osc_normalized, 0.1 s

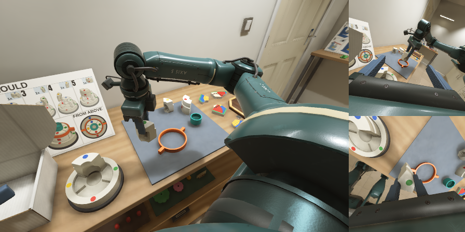R 406 -238 191, 6 -7 -100, 61 -79 10, 35. L 390 60 278, 18 -98 -7, -96 -19 18, 110. Base. Camera 90 -60 516, 55 -54 -64, -70 -71 0

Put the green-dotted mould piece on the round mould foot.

[0.035, 0.132, 0.001, -0.002, 0.005, -0.222, 0.51, 0.000, 0.000, 0.000, 0.000, 0.000, 0.000, -1.00, 0.000, 0.000, 0.000]
